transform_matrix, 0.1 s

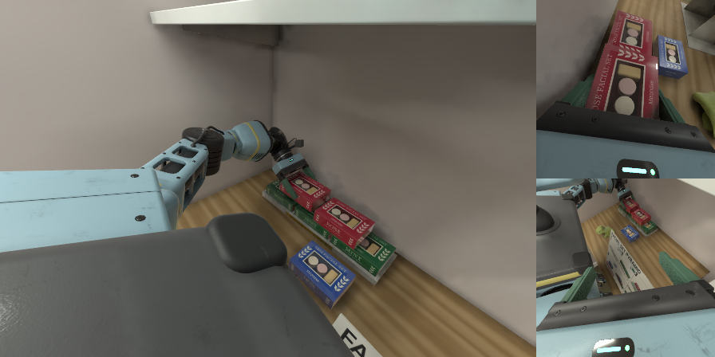R 247 -234 490, 22 78 -58, 96 -26 1, 110. L 520 482 106, 13 -81 -57, -99 -17 1, 96. Base. Head 59 37. Camera 133 75 558, 41 69 -60, 86 -51 0
right matrix: 0.146 0.964 0.220 0.247 0.561 -0.264 0.784 -0.234 0.815 0.009 -0.580 0.490; gripper: 0.110
left matrix: 0.105 -0.986 0.131 0.520 -0.563 -0.168 -0.809 0.482 0.820 0.011 -0.572 0.106; gripper: 0.096
base: 0.000 0.000 0.000
head: 1.037 0.640

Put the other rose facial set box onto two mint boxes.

right matrix: 0.146 0.964 0.221 0.246 0.561 -0.264 0.785 -0.234 0.815 0.009 -0.579 0.490
left matrix: 0.106 -0.985 0.135 0.520 -0.563 -0.171 -0.808 0.482 0.819 0.010 -0.573 0.086; gripper: 0.084
